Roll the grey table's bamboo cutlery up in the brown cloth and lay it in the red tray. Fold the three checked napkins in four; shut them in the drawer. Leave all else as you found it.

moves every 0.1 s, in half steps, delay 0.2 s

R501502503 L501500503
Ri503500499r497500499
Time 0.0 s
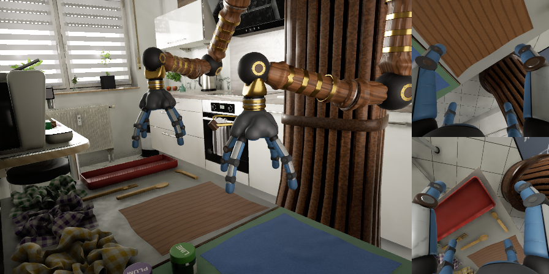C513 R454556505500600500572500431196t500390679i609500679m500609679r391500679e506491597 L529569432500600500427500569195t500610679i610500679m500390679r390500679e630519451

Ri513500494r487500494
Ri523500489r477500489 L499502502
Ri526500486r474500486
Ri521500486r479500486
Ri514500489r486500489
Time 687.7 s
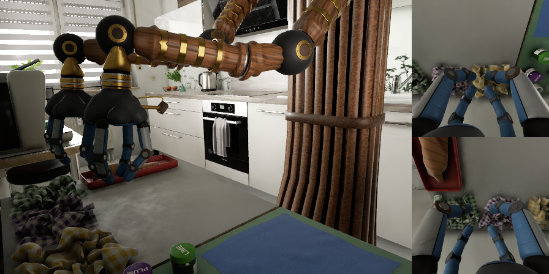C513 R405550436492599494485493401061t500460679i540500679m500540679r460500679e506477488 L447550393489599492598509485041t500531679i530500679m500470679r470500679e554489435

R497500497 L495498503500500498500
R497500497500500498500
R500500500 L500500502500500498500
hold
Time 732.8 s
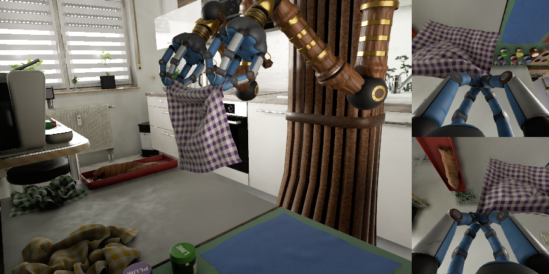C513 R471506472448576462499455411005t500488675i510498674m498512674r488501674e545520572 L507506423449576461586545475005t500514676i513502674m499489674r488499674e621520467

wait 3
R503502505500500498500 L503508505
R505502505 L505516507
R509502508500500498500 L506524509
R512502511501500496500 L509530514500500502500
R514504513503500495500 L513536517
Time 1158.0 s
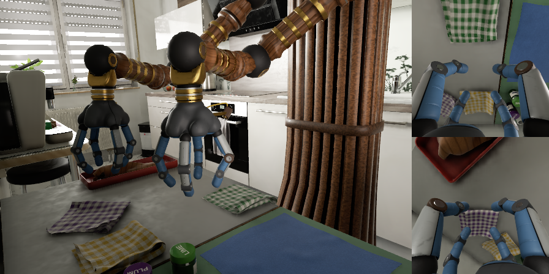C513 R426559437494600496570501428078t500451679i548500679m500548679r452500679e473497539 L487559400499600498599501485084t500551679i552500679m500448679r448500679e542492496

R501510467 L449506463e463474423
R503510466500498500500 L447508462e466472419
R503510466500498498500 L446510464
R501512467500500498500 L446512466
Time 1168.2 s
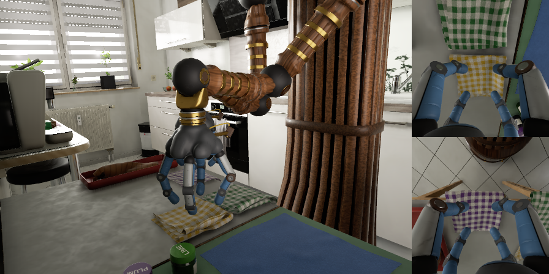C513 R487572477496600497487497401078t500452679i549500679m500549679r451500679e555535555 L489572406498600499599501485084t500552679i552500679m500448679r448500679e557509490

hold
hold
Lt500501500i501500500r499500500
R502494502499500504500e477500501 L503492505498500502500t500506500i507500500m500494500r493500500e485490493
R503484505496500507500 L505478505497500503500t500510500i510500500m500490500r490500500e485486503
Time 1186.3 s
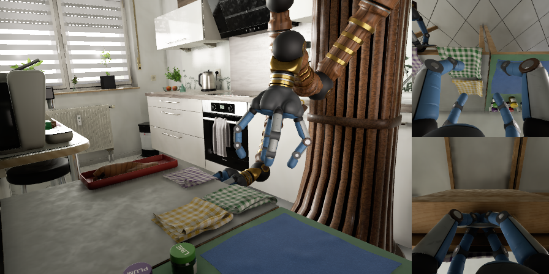C513 R492606477420508440538430440000t500489675i508500675m502508675r492499675e586535594 L535554422476595482596521483104t500562679i562500679m500438679r438500679e606517522

Rt500520486i471501478m499470477r530501476
hold
Rr529501477
hold
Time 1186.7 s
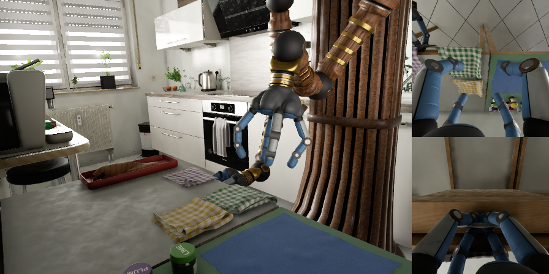C513 R492606477420508440538430440000t500489676i508500675m502509675r492499675e586535594 L535554422476595482596521483104t500562679i562500679m500438679r438500679e606517522

R509500508
R512500511
R514500511
R514500511500500498500
R514500511
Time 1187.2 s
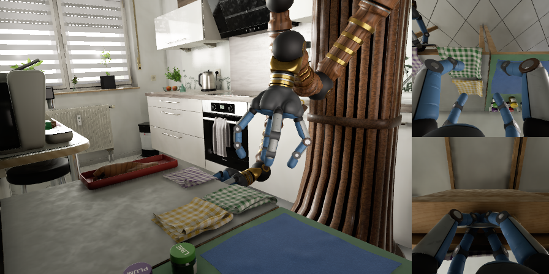C513 R493606478420508440538430440000t500489676i508500675m502508675r492499675e586535595 L535554422476595482596521483104t500562679i562500679m500438679r438500679e606517522

R514500513
R514500511
R512500511502500500500
R512500511
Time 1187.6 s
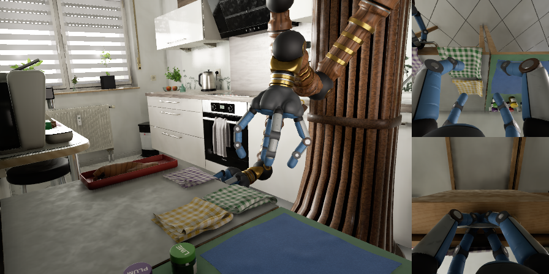C513 R496606480420509440537429440000t500489676i508500675m502508675r492499675e587535597 L535554422476595482596521483104t500562679i562500679m500438679r438500679e606517522

R512500511500500498500
R510500510
R510500510
R512500511
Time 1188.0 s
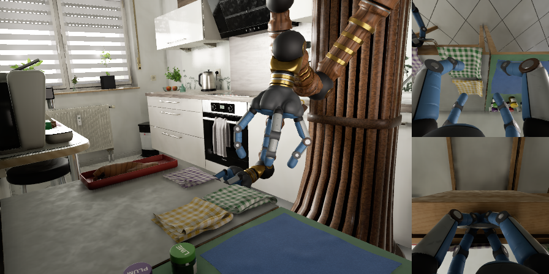C513 R497606481420511441536430439000t500489676i508500675m502508675r492499675e588535599 L535554422476595482596521483104t500562679i562500679m500438679r438500679e606517522

R512500511
R512500511502500498500
R510500510
R510500510
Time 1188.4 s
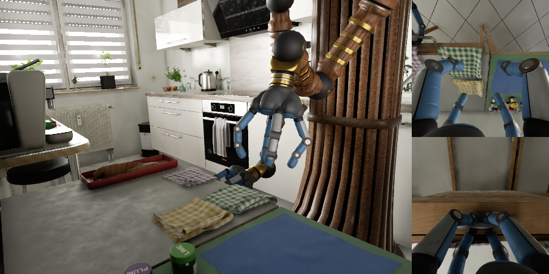C513 R499606483420511441536430439000t500489676i508500675m502508675r492499675e589534601 L535554422476595482596521483104t500562679i562500679m500438679r438500679e606517522

R510500510
R512500511
R512500511
R510500510500500498500
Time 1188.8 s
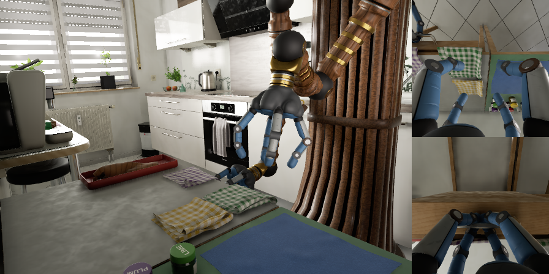C513 R501606484420512441536430438000t500489676i508500675m502509675r492499675e590534604 L535554422476595482596521483104t500562679i562500679m500438679r438500679e606517522

R510500510
R512500511
R512500511
R510500510
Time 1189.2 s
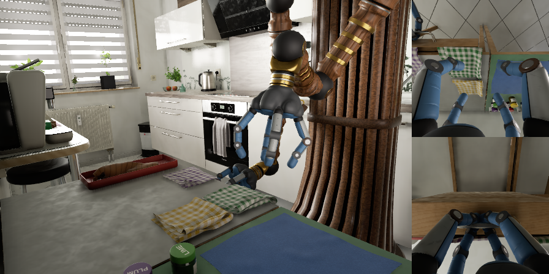C513 R503606485421513441535430438000t500489676i508500675m502508675r492499675e590534606 L535554422476595482596521483104t500562679i562500679m500438679r438500679e606517522

R510500510500500498500
R510500508
R509500508
R507500508
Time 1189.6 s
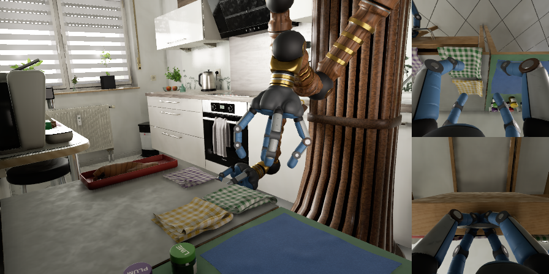C513 R505606487421514441534430438000t500489676i508500675m502509675r492499675e591533608 L535554422476595482596521483104t500562679i562500679m500438679r438500679e605517522

hold
hold
hold
R503500505502500500500t500516489i476500482m498475481r525501481
R507500508t500514491i479500486m498478485r522501484
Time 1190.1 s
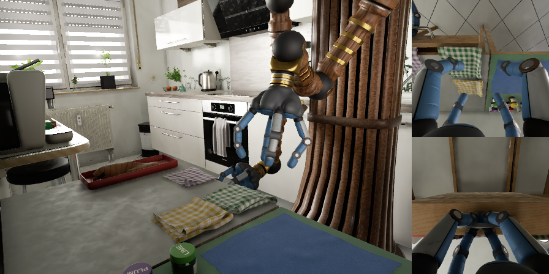C513 R506606487421514441534430438000t500489676i508500675m502508675r492499675e592533609 L535554422476595482596521483104t500562679i562500679m500438679r438500679e606517522

R509500508500500498500t500512492i481500487m498480486r520501486
R510500510503500497500t500511493i483501489m498482488r519501488
R512500511i484501489m498482488r518501488
R512500511500500498500t500511494i485501490m498483489r517501489
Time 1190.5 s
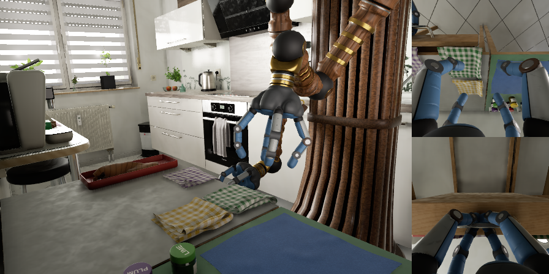C513 R507606488421515441534430437002t500488676i509499675m502509675r492499676e592533610 L535554422476595482596521483104t500562679i562500679m500438679r438500679e606517522

R510500510503500497500t500510494m499484489
R510500510i485501491m499484490r516501489
R512500511500500498500
R512500511500500498500t500510494i486501491r516501490
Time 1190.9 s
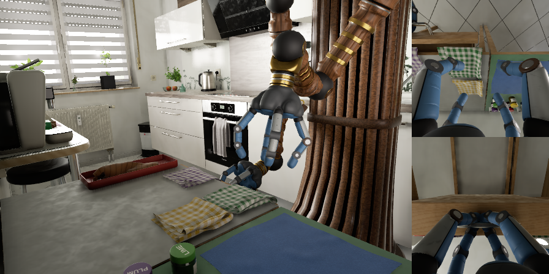C513 R509606490421518441532431436002t500487676i509499675m502509676r491499676e594532612 L535554422476595482596521483104t500562679i562500679m500438679r438500679e606517522

R510500510503500497500
R510500510
R512500511502500498500
R512500511503500497500t500496502i506501503m499500502r495501502
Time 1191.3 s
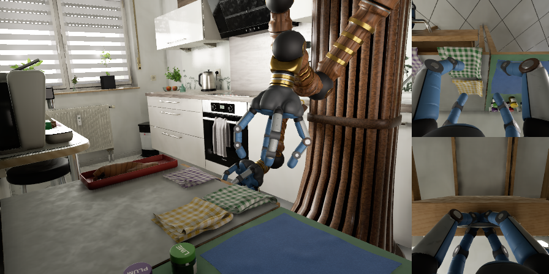C513 R511606491422521441531431435003t500487677i509499676m502510676r491499676e595532614 L535554422476595482596521483104t500562679i562500679m500438679r438500679e605517522

R510500510t500500501i500501500m499499499r502501499
R510500510502500498500t500506497i491501495m499490494r510501494
R510502510502500498500t500513492i482501489m499482488r519501488
R512502511501500496500
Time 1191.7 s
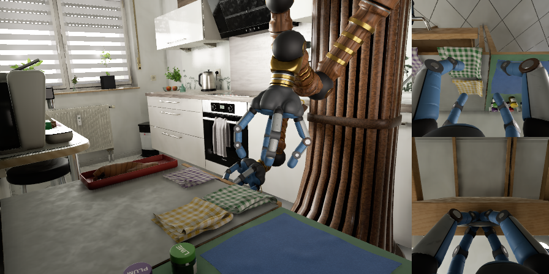C513 R513606493422523442529432433006t500486678i511499677m501511677r489500677e597531617 L535554422476595482596521483104t500562679i562500679m500438679r438500679e605517522

R512500511
R512500511502500498500
R510500510502500498500
R510500508503500497500
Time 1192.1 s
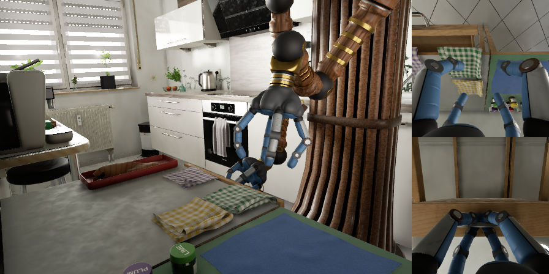C513 R516606495423526442528432432003t500487677i509499676m501510677r491499676e599530619 L535554422476595482596521483104t500562679i562500679m500438679r438500679e605517522

R510500508
R512500511500500498500
R512500511501500496500
R512500511503500497500
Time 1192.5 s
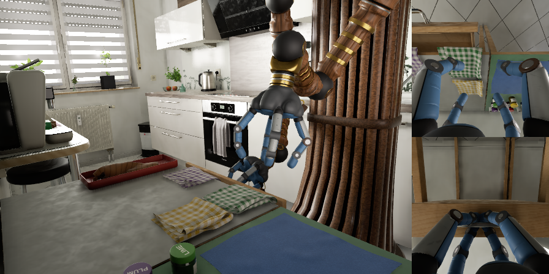C513 R517606496423528443527432431003t500487677i509499676m501510677r491499676e600530620 L535554422476595482596521483104t500562679i562500679m500438679r438500679e605517522

R510500510
R510500510502500498500
R512500511
R512500511501500496500
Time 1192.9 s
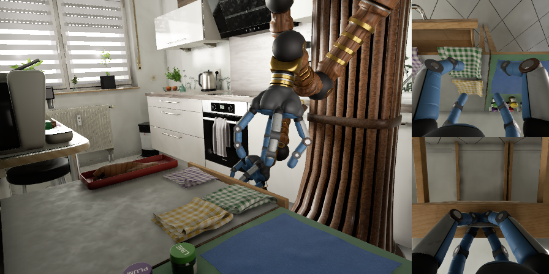C513 R519606498424531443525433430003t500487677i509499676m501510677r491499676e602529622 L535554422476595482596521483104t500562679i562500679m500438679r438500679e605517522

R512500511503500497500
R510500508
R510500508502500498500
R510500510501500496500
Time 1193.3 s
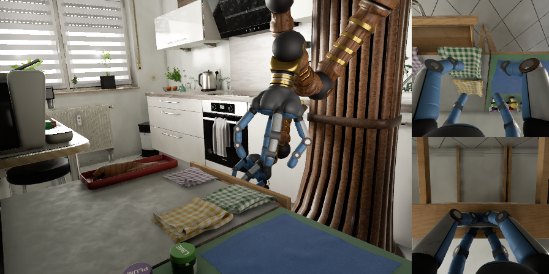C513 R521606499424533444524434429003t500487677i509499676m501510677r491499676e604528624 L535554422476595482596521483104t500562679i562500679m500438679r438500679e605517522

R512500511501500496500
R512500511502500498500
R512500511502500498500
R512500511
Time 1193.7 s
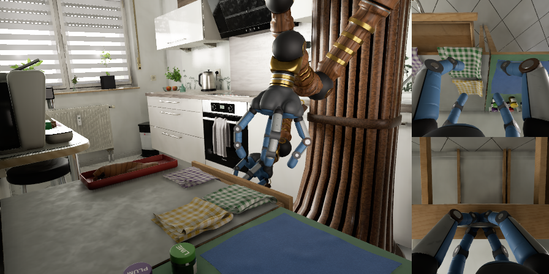C513 R523606500425536444522434428003t500487677i509499676m501510677r491499676e605527625 L535554422476595482596521483104t500562679i562500679m500438679r438500679e605517522

R510500508503500497500
R510500508
R512500511500500498500
R512500511500500498500
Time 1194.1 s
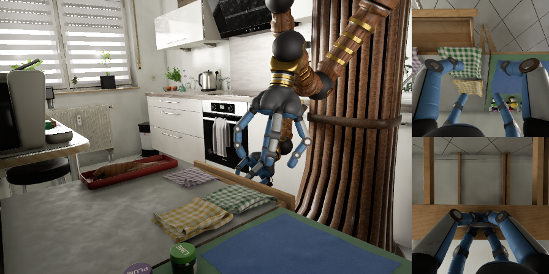C513 R525606502426538445521435427003t500487677i509499676m501510677r491499676e607526627 L535554422476595482596521483104t500562679i562500679m500438679r438500679e605517522

R512500511503500497500
R512500511
R510502510502500498500
R510502508502500498500
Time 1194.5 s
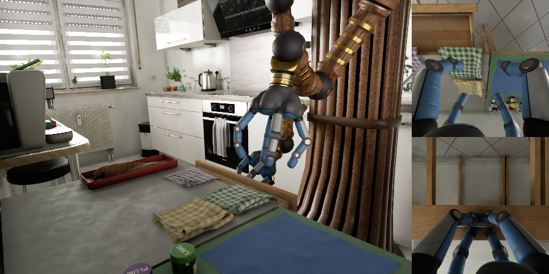C513 R527606503427541445520436426003t500487677i509499676m501510677r491499676e609525628 L535554422476595482596521483104t500562679i562500679m500438679r438500679e605517522

R512500511500500498500
R512500511500500498500
R512500511500500498500
R512500511502500498500
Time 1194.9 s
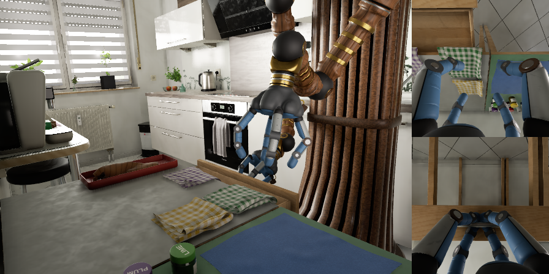C513 R529607505427542446519436425003t500487677i509499676m501510677r491499676e610524630 L535554422476595482596521483104t500562679i562500679m500438679r438500679e605517522

R512502511502500498500
R510502508500500498500
R510500510500500498500
R512500511503500497500
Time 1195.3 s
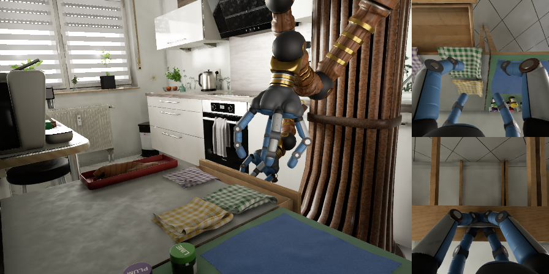C513 R531607506428544446518437424003t500487677i509499676m501510677r491499676e612524631 L535554422476595482596521483104t500562679i562500679m500438679r438500679e605517522

R512502511
R512502511500500498500
R512500511500500498500
R512500511
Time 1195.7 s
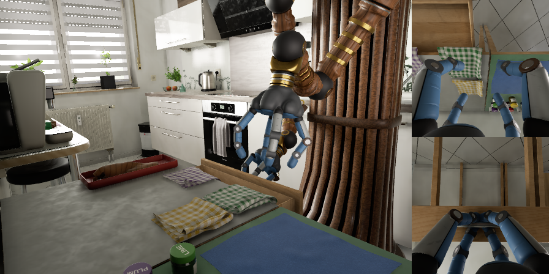C513 R533607508429546447517438424003t500487677i509499676m501510677r491499676e613523632 L535554422476595482596521483104t500562679i562500679m500438679r438500679e605517522

R512502511502500498500
R512502509
R512500509500500498500
R512500511500500498500
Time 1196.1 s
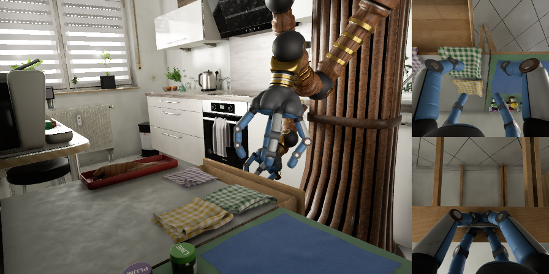C513 R535607509429548448516438423003t500487677i509499676m501510677r491499676e614522634 L535554422476595482596521483104t500562679i562500679m500438679r438500679e605517522

R512502511500500498500
R512502511502500498500
R512500511503500497500
R510500510
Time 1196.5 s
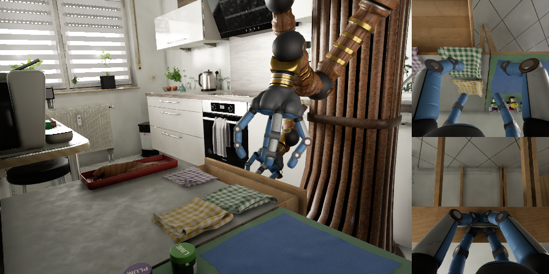C513 R537607511430549448515439422003t500487677i509499676m501510677r491499676e615521635 L535554422476595482596521483104t500562679i562500679m500438679r438500679e605517522

R510502510500500498500
R510502510
R512500511502500498500
R512500511
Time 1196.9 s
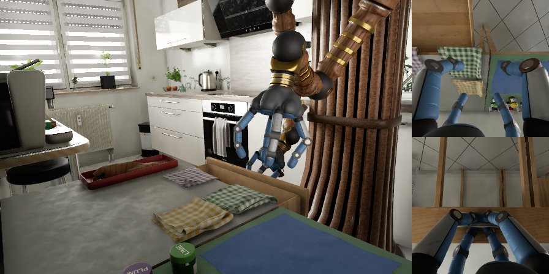C513 R539607512431551448514439422003t500487677i509499676m501510677r491499676e616520636 L535554422476595482596521483104t500562679i562500679m500438679r438500679e605517522

R512502511500500498500
R512502511500500498500
R512502511502500498500
R510502510
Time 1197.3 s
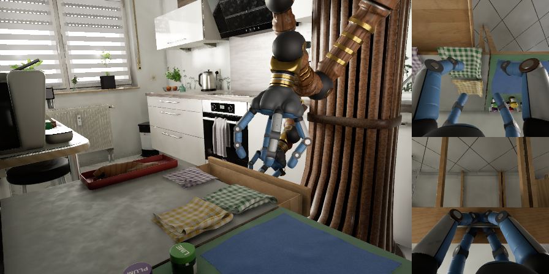C513 R542607514432553449513440421003t500487677i509499676m501510677r491499676e617519638 L535554422476595482596521483104t500562679i562500679m500438679r438500679e605517522

R510502510500502498500
R512500511501502496500
R512500511
R512502511502500498500
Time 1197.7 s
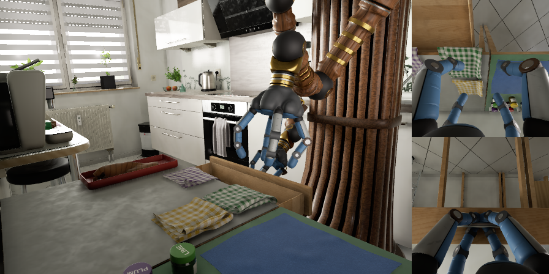C513 R543607515432554450512441420003t500487677i509499676m501510677r491499676e618518639 L535554422476595482596521483104t500562679i562500679m500438679r438500679e605517522

R512502511
R512502511500500498500
R512502511500500498500
R512502511502500498500
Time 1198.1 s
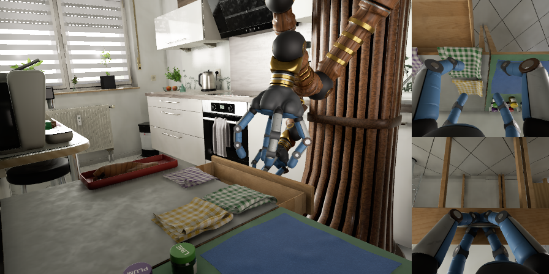C513 R546607517433556451511442420003t500487677i509499676m501510677r491499676e619517641 L535554422476595482596521483104t500562679i562500679m500438679r438500679e605517522

R510502510502500498500
R510502510501500496500
R512502511
R512502511500500498500
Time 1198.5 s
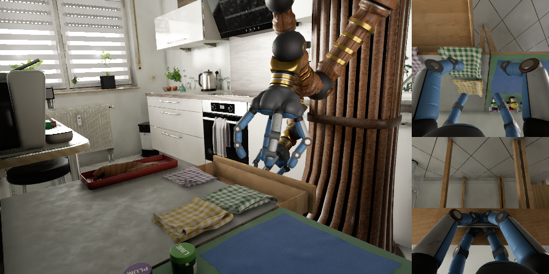C513 R547607518434557451510442419003t500487677i509499676m501510677r491499676e619516641 L535554422476595482596521483104t500562679i562500679m500438679r438500679e605517522

R510502510502500498500
R507502508
hold
hold
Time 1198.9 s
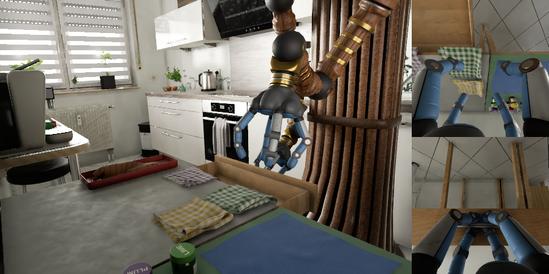C513 R549607520435559452509443418003t500487677i509499676m501510677r491499676e620515643 L535554422476595482596521483104t500562679i562500679m500438679r438500679e605517522

R503500505t500506497i492501495m499491494r508501494
R505498505t500499500i501501500m499501500r499501500
R505498505t500493502i508501502m499508502r491500502
R505498507t500495501r492500502
Rt500492501i510501502m499509501r490500502
R503500505t500499501i504501502m500503501r497500501
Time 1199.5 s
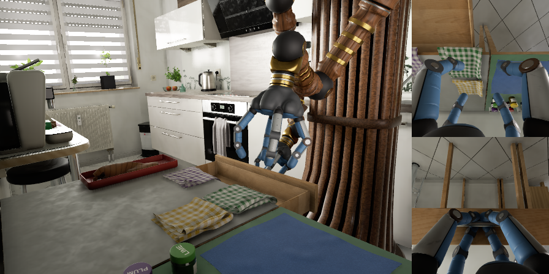C513 R550607520435559452509443418010t500484678i512499677m501513678r488500677e620515643 L535554422476595482596521483104t500562679i562500679m500438679r438500679e605517522

R505498505t500496501i506500501m500505501r495500501
R507496506t500498500i504500500m500504500r496500500
R507496508t500494500i507500500m500507500r493500500
R507498508t500499500i502500500m500502500r498500500
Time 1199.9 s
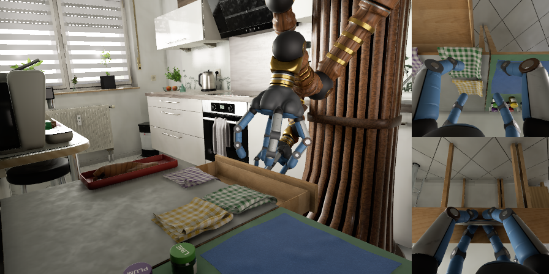C513 R551606521435559452509443418022t500479679i520500679m500520679r480500679e621514644 L535554422476595482596521483104t500562679i562500679m500438679r438500679e605517522

R509498508t500495500i506500500m500506500r494500500
R507498508t500495500i505500500m500505500r495500500
R503498505m500505500
R502500502
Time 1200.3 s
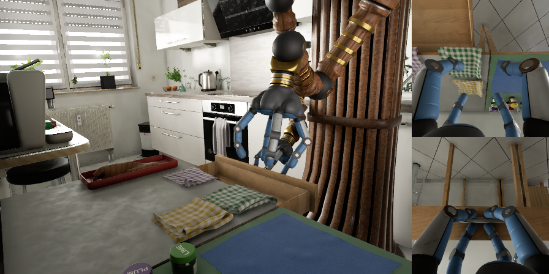C513 R552605522435559452509443418034t500473679i527500679m500526679r474500679e622512646 L535554422476595482596521483104t500562679i562500679m500438679r438500679e605517522

hold
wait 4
R502504502
hold
hold
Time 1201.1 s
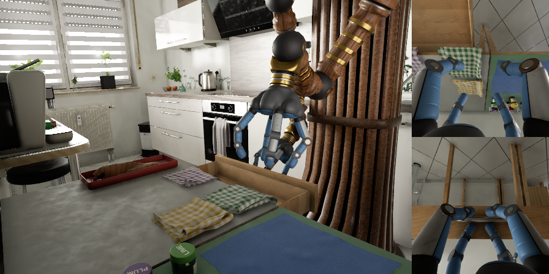C513 R553604522435559452509443418041t500470679i530500679m500530679r470500679e622512646 L535554422476595482596521483104t500562679i562500679m500438679r438500679e605517521

hold
R507498508500500498500
R512490513503500495500
R516482514506500489500
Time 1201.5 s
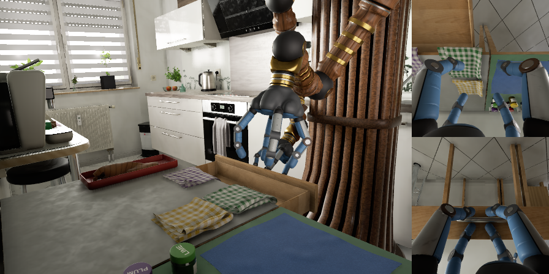C513 R553604522435559452509443418041t500470679i530500679m500530679r470500679e622512646 L535554422476595482596521483104t500562679i562500679m500438679r438500679e605517521

R516474514509502486500
R510462510512502484500
R505452507514500483500
R503448505514500481500
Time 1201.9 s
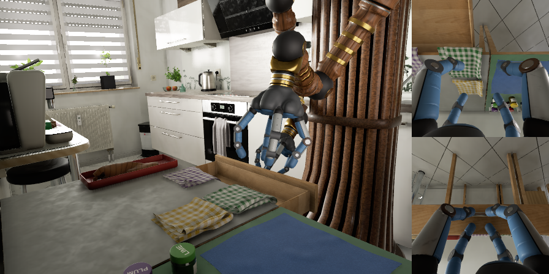C513 R556599525441567456503448415041t500470679i530500679m500530679r470500679e621510650 L535554422476595482596521483104t500562679i562500679m500438679r438500679e605517522

R499446504512500482500t500498500i502500500m500502500r497500500
R495444503512500484500t500492500i508500500m500508500r491500500
R494446499511500486500t500487500i513500500m500513500r486500500
R487446493508500490500t500484500i517500500m500517500r483500500
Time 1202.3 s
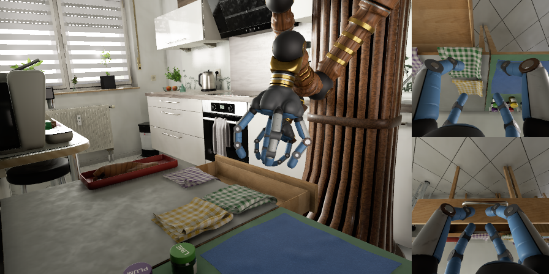C513 R557587526451579463497456410043t500468679i531500679m500531679r469500679e616510653 L535554422476595482596521483104t500562679i562500679m500438679r438500679e605517521

R480446490508500490500t500483500i518500500m500518500r482500500e472536459
R474452488508502490500t500483500i519500500m500519500r482500500
R470460486508502491500t500483500i519500500m500519500r482500500
R469470483505500495500t500488500r487500500
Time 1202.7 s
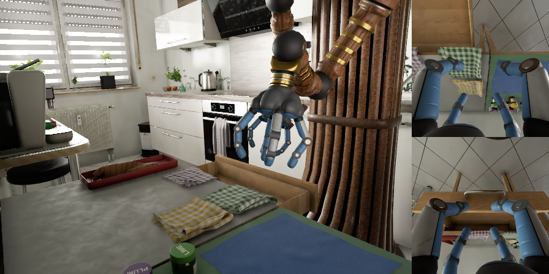C513 R554575524459586469494463407083t500448679i550500679m500550679r449500679e612513649 L535554422476595482596521483104t500562679i562500679m500438679r438500679e605517521

R467480481
R464486478500500498500
R460486475
R457488472
